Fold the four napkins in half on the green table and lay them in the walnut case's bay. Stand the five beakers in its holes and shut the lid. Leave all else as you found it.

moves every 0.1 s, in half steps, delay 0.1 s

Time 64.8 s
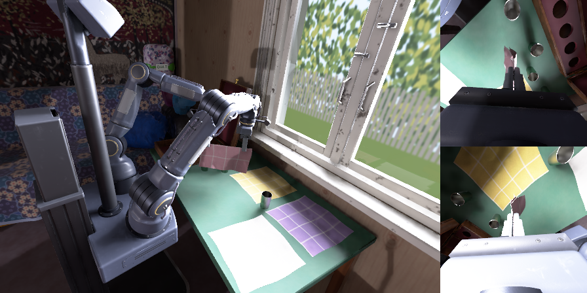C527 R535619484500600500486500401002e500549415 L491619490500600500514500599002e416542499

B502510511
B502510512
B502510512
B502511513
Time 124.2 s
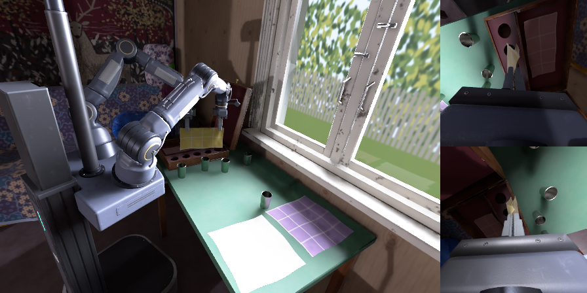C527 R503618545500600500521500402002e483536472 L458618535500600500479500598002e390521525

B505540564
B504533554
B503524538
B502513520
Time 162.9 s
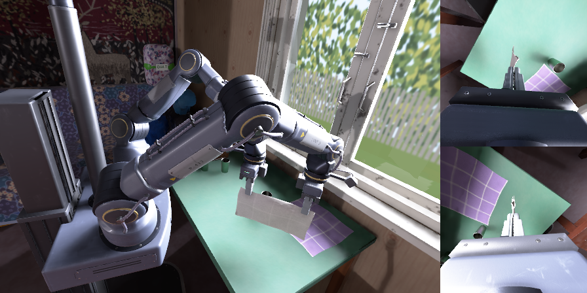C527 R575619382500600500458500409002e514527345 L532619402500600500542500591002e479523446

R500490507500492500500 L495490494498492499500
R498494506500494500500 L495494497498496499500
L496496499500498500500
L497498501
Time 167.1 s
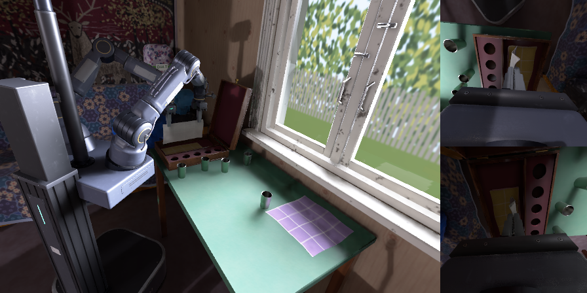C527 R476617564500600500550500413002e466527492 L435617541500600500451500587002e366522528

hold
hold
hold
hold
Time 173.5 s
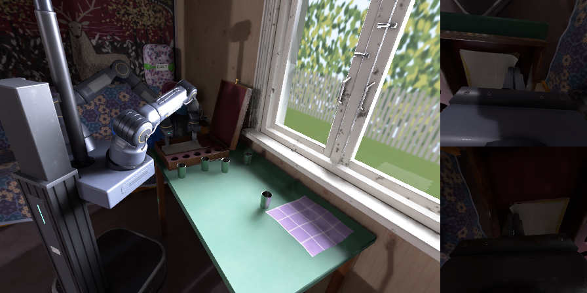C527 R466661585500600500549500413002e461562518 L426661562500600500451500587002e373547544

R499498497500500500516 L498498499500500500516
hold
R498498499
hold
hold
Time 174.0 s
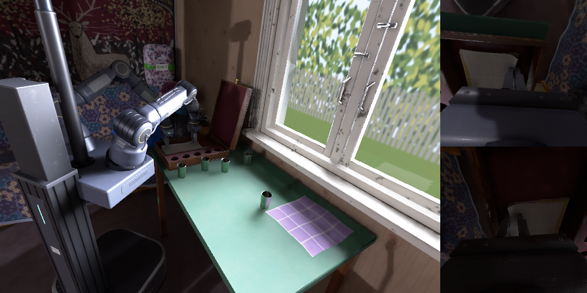C527 R467661585500600500549500413018e461562518 L426661562500600500451500587010e373547544

hold
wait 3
R498494499 L498494499
R498490499 L498490499
R498484499 L498484499
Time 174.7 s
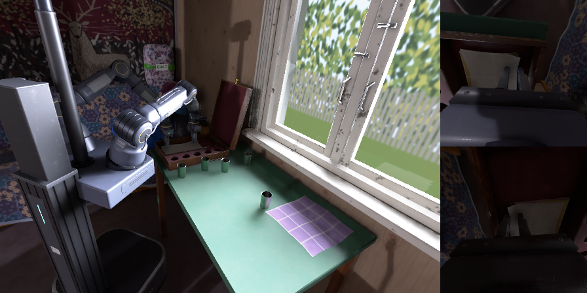C527 R467661585500600500549500413018e461562518 L426660562500600500451500587018e373546544

R498478499 L498480499
R497474501 L498474499
R497472501 L497472501
R496472499 L497472501
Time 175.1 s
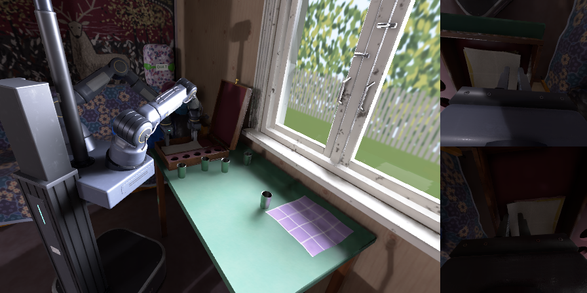C527 R466656585500600500549500413018e461559517 L426656562500600500451500587018e372544544

R498470499500500500503 L497472501500500500503
R499470497500502500500 L500470500
R502472494 L500472500500502500500
R501480496500502500500 L500482500
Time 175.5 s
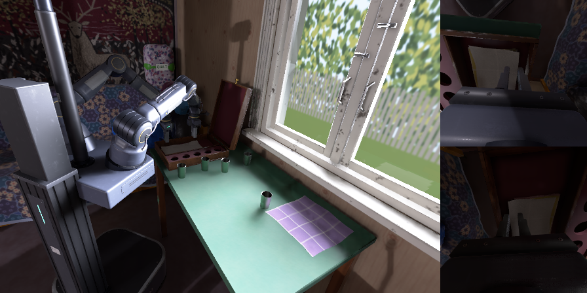C527 R466651585500600500549500413018e461556516 L426651562500600500451500587018e370541543

L498492499
hold
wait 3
R502486494500504500505 L500486500501506498505
R507474490500508500509 L501474503501510498509
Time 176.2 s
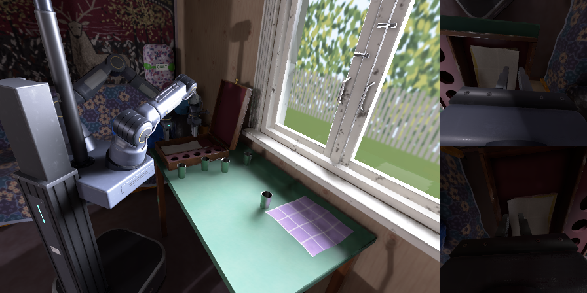C527 R467649585500600500548500412021e461555515 L426649562500600500451500587021e369539543

R511468488501512498500 L502470504500510500500
R512474486501512498512 L504474505500510500512
R512480486500514500500 L503480507500512500500
R513484485500514500503 L502484508500516500503
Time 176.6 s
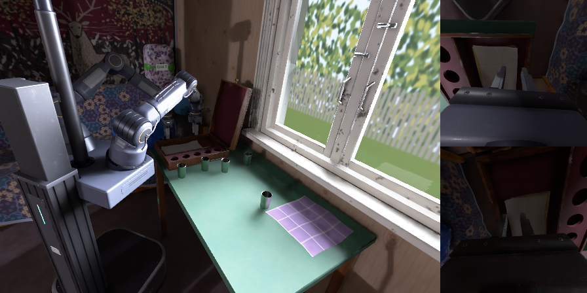C527 R469644583500600500542500409033e462550513 L427644563500600500458500591033e368538542

R514486480500518500500 L504486508500518500500
R515486479500520500500 L506488509500520500500
R516488477500522500500 L507488512500522500500
R517488475500524500505 L507488515500524500505
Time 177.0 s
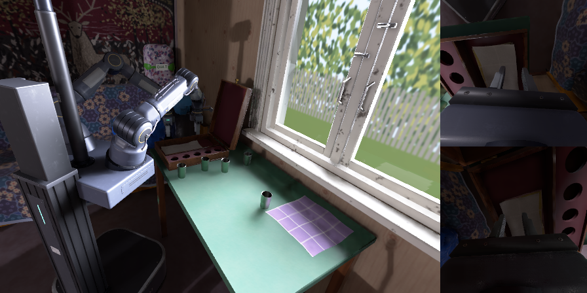C527 R472641580500600500531500405036e463547510 L428641565500600500469500595036e367538543

R516488472500524500500 L508488513500524500500
R516488472500526500500 L510490514500526500500
R514488473500526500500 L511490515500526500500
R514490473500526500504 L513490516501526498504
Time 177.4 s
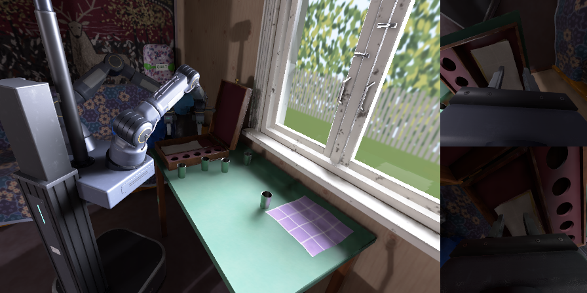C527 R476639575500600500514500401041e465542506 L430639568500600500486500599041e367540545

R512492472498526499500 L511492515501526498500
R511492474498524499500 L513492513500524500500
R507492478500522500500 L511492512500522500500
R506492480500520500503 L512494511502520501503
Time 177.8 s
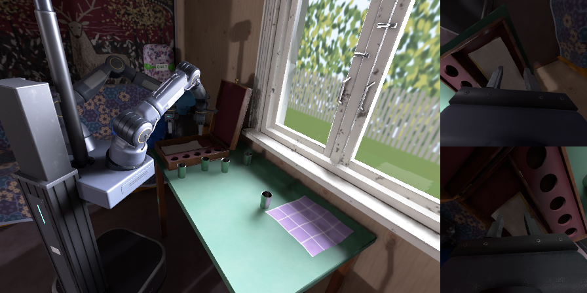C527 R479638569500600500495500400045e466539503 L433638572500600500505500600045e368543546

R505494482500516500500 L510494510502516501500
R503494485500514500500 L508496506500514500500
R502496489500510500500 L504496505501510498500
R500496493500506500500 L502498504501506498500
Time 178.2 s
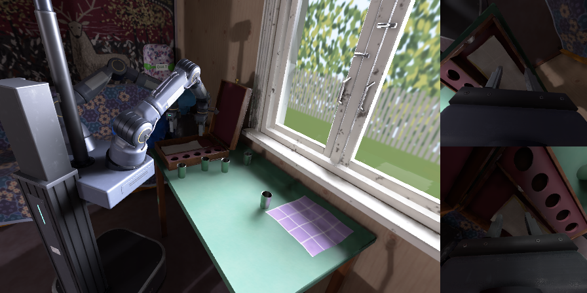C527 R481637566500600500481500402048e466536501 L435637574500600500519500598048e369546546

hold
hold
L498498499500500500500
hold
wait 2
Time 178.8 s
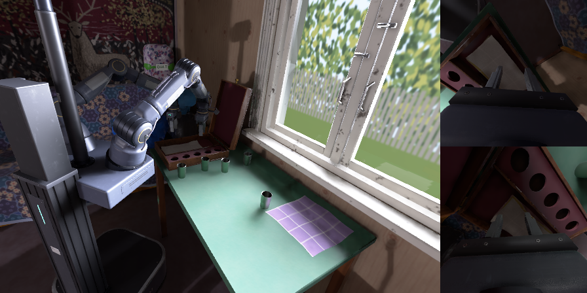C527 R481637565500600500480500402048e466536500 L436637575500600500520500598048e369546547

B499496492
B497488478
L501498496 B494479461
B491471448
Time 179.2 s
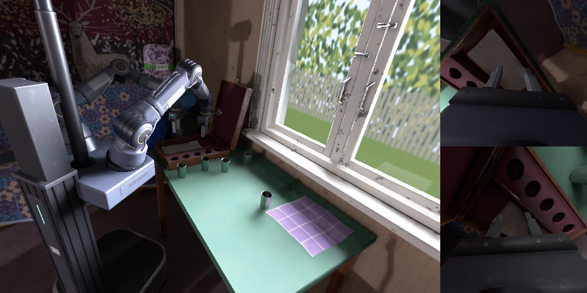C527 R487637559500600500476500403048e469536497 L442637571500600500524500597048e373546545

B489466437
B488462429
B488461425
B488461426
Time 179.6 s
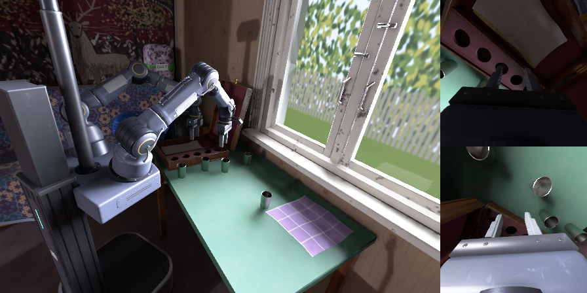C527 R517637525500600500458500409048e486535470 L475637544500600500542500591048e400546534

B488464431
B489467438
B492474451
B495482465
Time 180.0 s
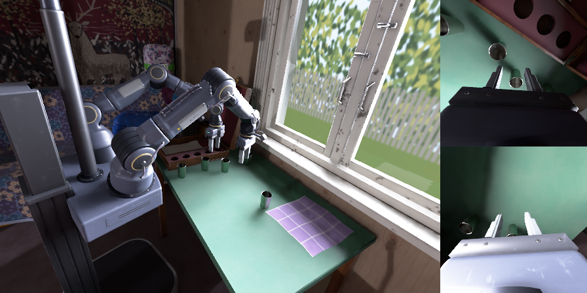C527 R540637485500600500442500419048e500535435 L503637512500600500558500581048e428546516

B498491481
B500494489
B502488483
B505475466
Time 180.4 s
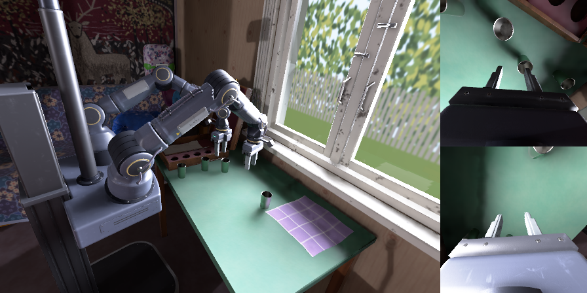C527 R545636474500600500437500422048e503536423 L510637503500600500563500578048e437546508

B506464450
B507455438
B507450432
B508448429
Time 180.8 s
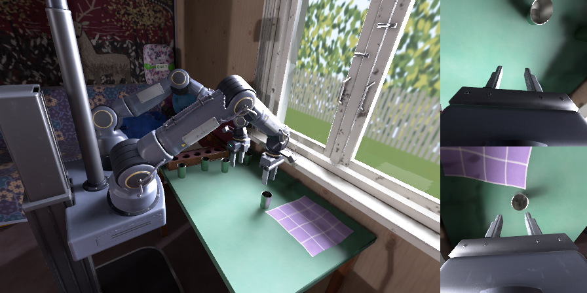C527 R564637440500600500426500432048e512536401 L532637474500600500574500568048e458546493

B507452432
B507459441
B506467454
B504479470
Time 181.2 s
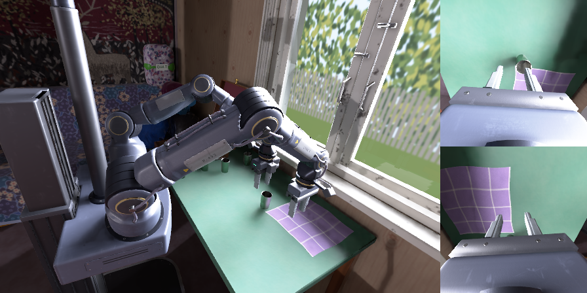C527 R579637396500600500415500447048e521535365 L554637435500600501585500553048e486546466

B503491487
B510499497
B524500501
B538499500
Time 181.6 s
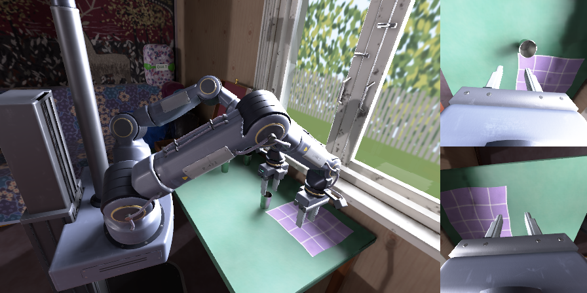C527 R582636388500600500413500450048e523535355 L559636428501600500587499550048e493546459

B548499500
B550499500
B546499500
B534499500
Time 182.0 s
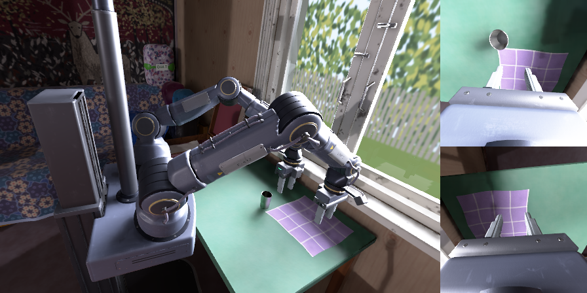C527 R601637394500600500413500450048e540536361 L578637434500600500587500550048e511546464

B518500500
hold
hold
hold
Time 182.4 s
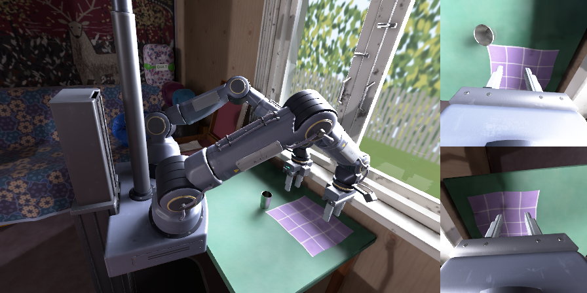C527 R607636396500600500413500450048e549535364 L584636436500600500587500550048e519545467

hold
hold
hold
hold
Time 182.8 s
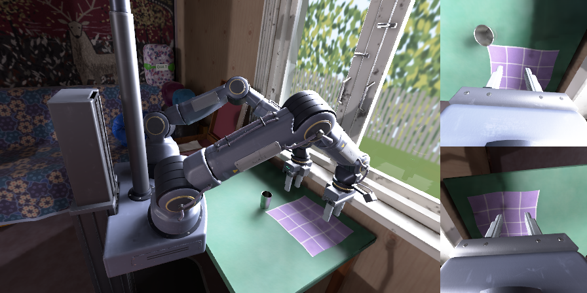C527 R607637396500600500413500450048e549536364 L584637436500600500587500550048e519546467

R499502502 L499502502
R503508502 L502510504
R507518505 L507520505
R509526504 L509526504
R511534505 L511532505
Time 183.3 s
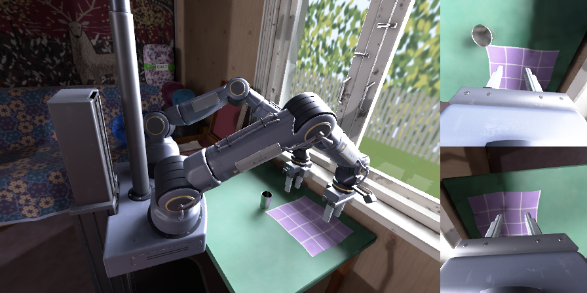C527 R608639397500600500413500450048e550537365 L585639437500600500587500550048e520548467

R513540506 L513538509
R517542507 L515542510
R517544507 L516546509
R515544506 L514546507
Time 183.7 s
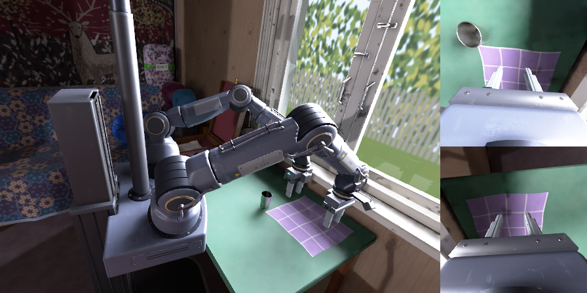C527 R612648398500600500413500450048e555546368 L589648438500600500587500550048e524556466

R514544507 L514544507
R513542506 L513542506
R511540505 L511540505
R508532503 L507534505
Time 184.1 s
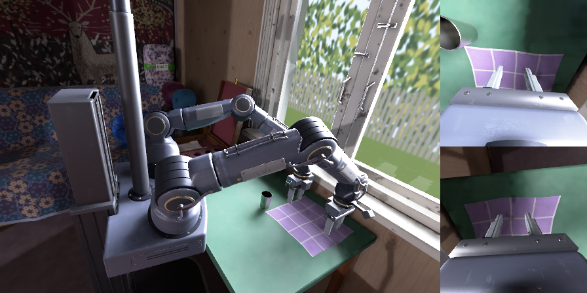C527 R615656399500600500413500450048e557553369 L592656440500600500587500550048e526563464

R505526503 L504526505
R501520503 L501520503
R497518501 L499516502
R498514499 L497514501
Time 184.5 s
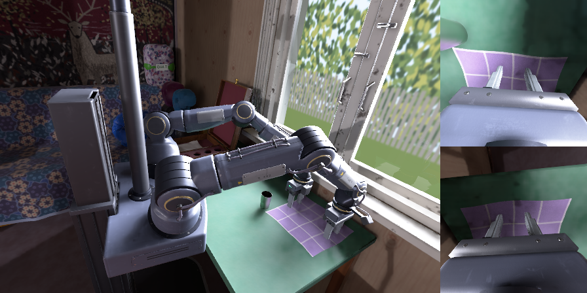C527 R616663400500600500413500450048e559558371 L593663440500600500587500550048e527568464

R500512500 L497512501
R499510502 L497510501
R496508502 L497510501
R497506501 L497506501
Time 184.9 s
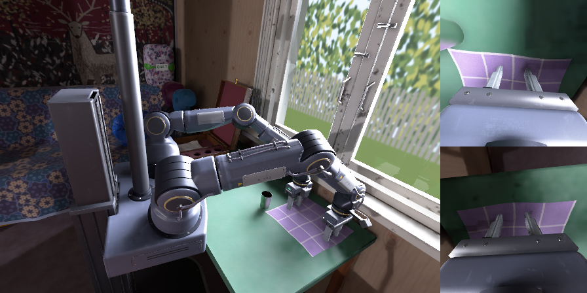C527 R617666400500600500413500450048e560561371 L593666440500600500587500550048e527571463

R497504501 L497504501
hold
hold
R497502501500500500494 L497504501500500500494
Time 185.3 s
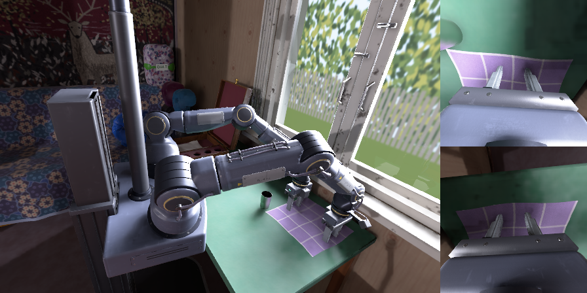C527 R617666400500600500413500450048e560561371 L593666440500600500587500550048e527571463

hold
hold
hold
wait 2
R497502501500500500495 L497504501500500500495
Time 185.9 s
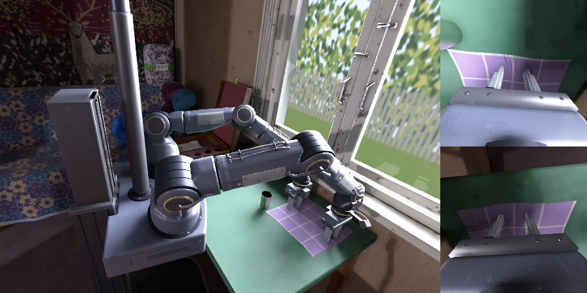C527 R617666400500600500413500450042e560561371 L593666440500600500587500550042e527571463

hold
hold
hold
R497502501500500500494 L497504501500500500494
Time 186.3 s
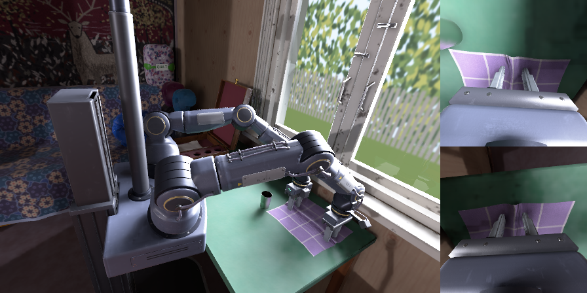C527 R617666400500600500413500450038e560561371 L593666440500600500587500550038e527571463

hold
hold
hold
R497502501500500500495 L496504499500500500495
hold
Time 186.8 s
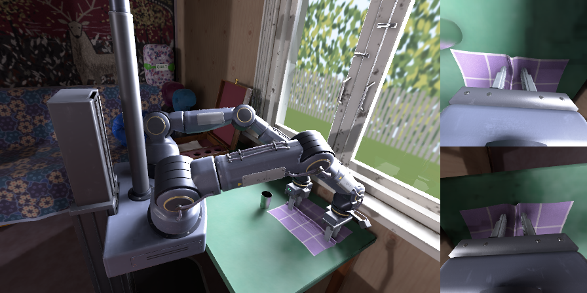C527 R617666400500600500413500450027e560561371 L594666440500600500587500550027e527571463

hold
hold
R496502499500500500495 L497504501500500500495
hold
hold
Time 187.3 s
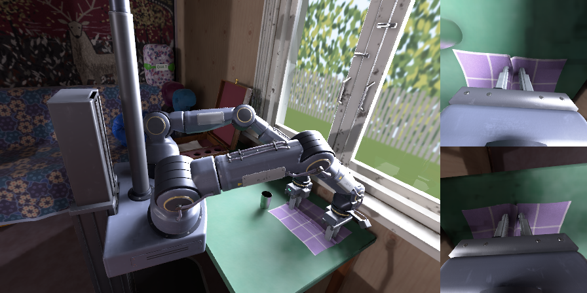C527 R617666400500600500413500450022e560561371 L594666440500600500587500550022e527571463

hold
R497502501500500500495 L497504501500500500495
hold
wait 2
R497502501500500500494 L496504499500502500494
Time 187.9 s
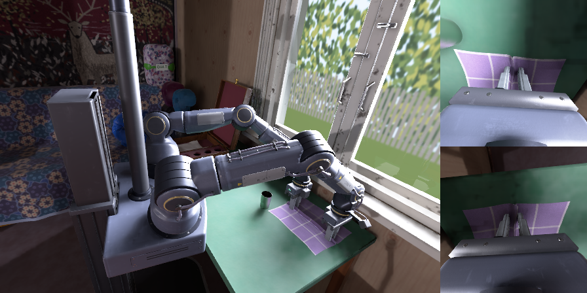C527 R617666400500600500413500450018e560561371 L594666440500600500587500550018e527571463

hold
hold
hold
R497502501500500500494 L496504499500500500494
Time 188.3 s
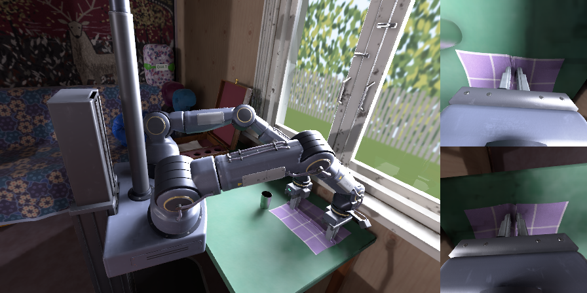C527 R617666400500600500413500450012e560561371 L594666440500600500587500549012e527571463

R497502501500500500494 L496504499500500500494
L497504501500500500495
R497502501500500500495
hold
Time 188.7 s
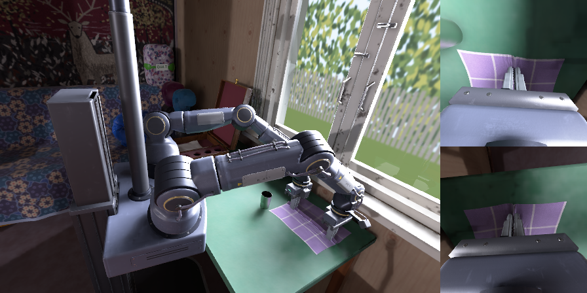C527 R616666400500600500413500450002e560561371 L593666440500600500587500550003e527571463

hold
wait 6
R499500502 L497500501
R499496502 L497496501
R497488501 L497490501
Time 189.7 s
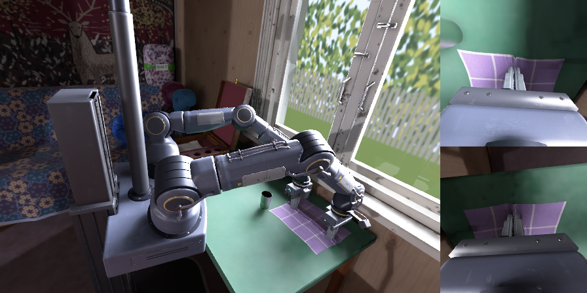C527 R616666400500600500413500450002e560561371 L593666440500600500587500550002e527571463

R497480501 L497482501
R497474501 L497474501
R498472499 L496472499
R498470499 L498470499
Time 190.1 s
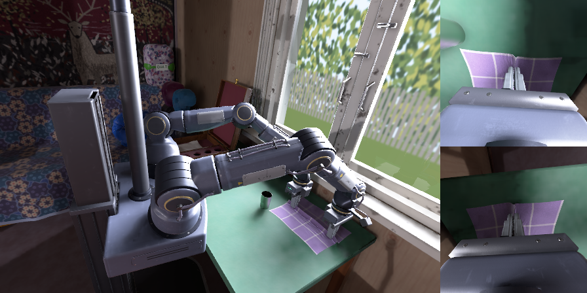C527 R616663400500600500413500450002e559559371 L593664440500600500587500550002e527569463

R498468499 L498468499500498500500
R498470499 L498470499
R498470499 L496470499
R498470499 L496470499
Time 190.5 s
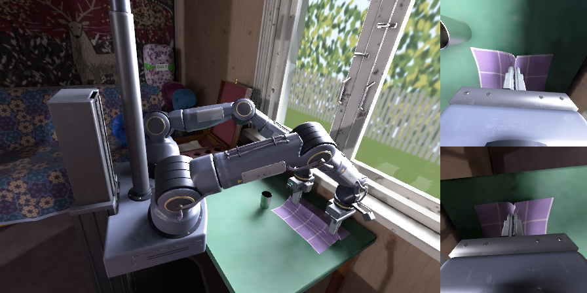C527 R617657399500600500413500450002e558554370 L593657440500600500586500550002e526564463

R498470499500498500500 L498470499
R499468497 L499470497
R499466497 L499466497
R501464498 L498464499
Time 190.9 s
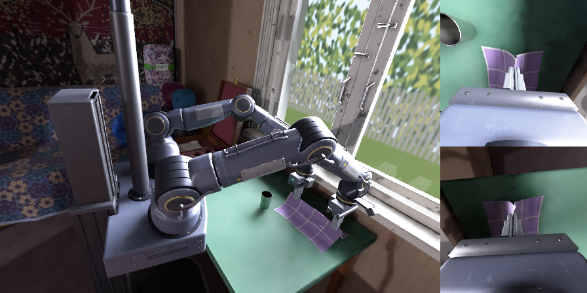C527 R617651399500600500414500450002e557551369 L594652439500600500586500550002e525561463

R501462498 L499462497
R499466497 L498466496
R499466497 L498466496500498500500
R499472497 L499472497
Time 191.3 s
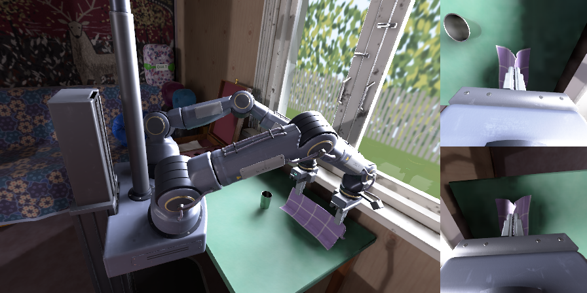C527 R618644398500600500414500449002e555547368 L594644438500600500586500550002e524558463

R499474497 L499476497
R499480497 L499482497
R497486498 L498486499
hold
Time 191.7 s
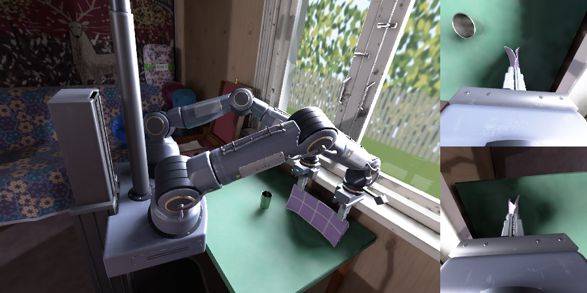C527 R618639398500600500414500449002e554545367 L594640438500600500586500551002e524555462

hold
hold
hold
hold
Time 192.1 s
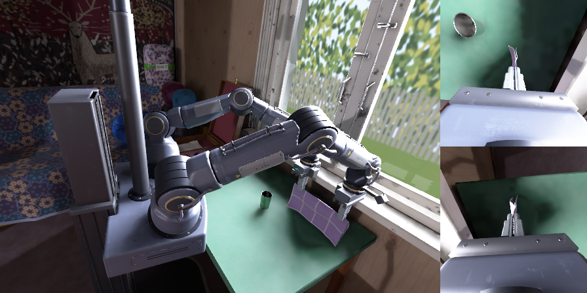C527 R618639398500600500414500449002e554545367 L594639438500600500586500551002e524555462

hold
hold
hold
hold
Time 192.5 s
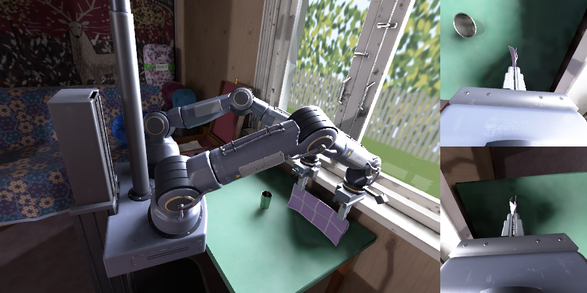C527 R618639398500600500414500449002e554545367 L594639438500600500586500551002e524555462

R497498498 L496500499
R495500497 L492500497
R489502495 L489502495
R486502493 L486502493
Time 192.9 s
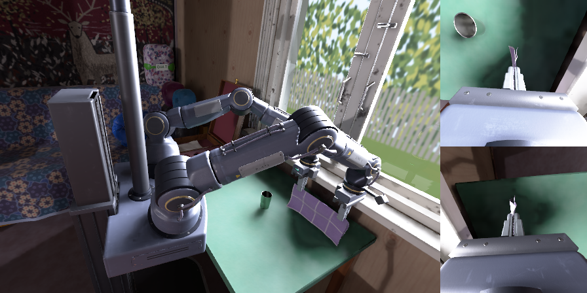C527 R618639397500600500414500449002e554544367 L594639437500600500586500551002e524555462

R482504490 L481504492
R482504490 L481504492
R481506492 L481508492
R481506492 L481508492
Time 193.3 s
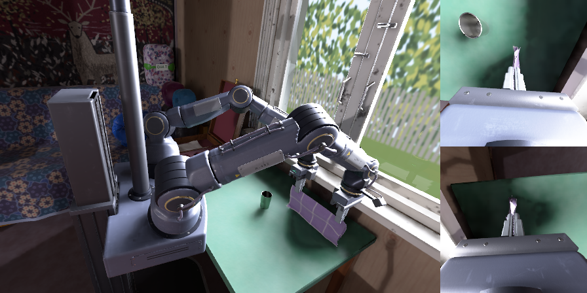C527 R615640395500600500414500450002e553542365 L591640435500600500586500551002e523553463

R480508491 L480508491
R479512488 L478510490
R479514488 L478514490
R478516490 L479518488e502506504
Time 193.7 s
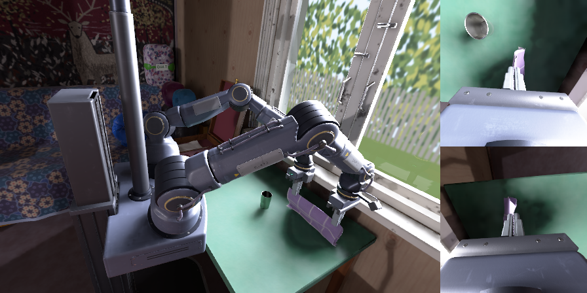C527 R611642393500600500414500449002e552541363 L587642433500600500586500551002e522551463

R476518489 L476520489
R475520487 L475522487
R475520487 L475520487
R475522487 L475520487
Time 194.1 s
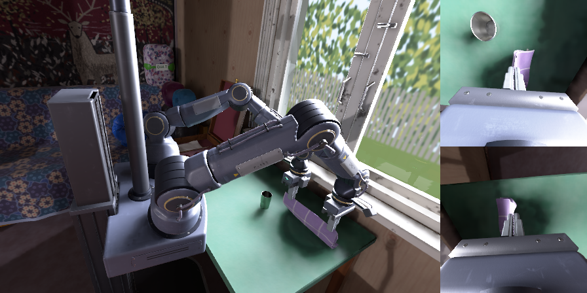C527 R607646391500600500414500449002e551539362 L583647431500600500586500551002e522551463

R478520490 L476520489
R478518490 L478518490
R478518490 L478518490
R478518490 L480518491
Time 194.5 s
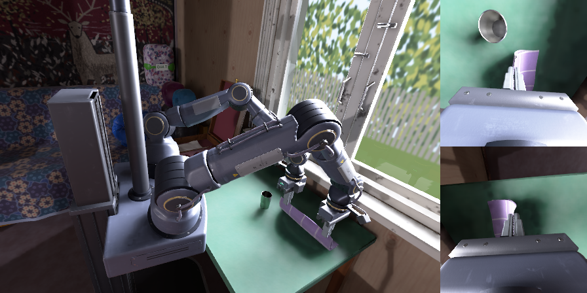C527 R602652388500600500414500449002e551539360 L578652428500600500586500551002e522550462

R481518489 L480518491
R479518488 L478518490
R476518489 L476520489
R478518490 L478520490
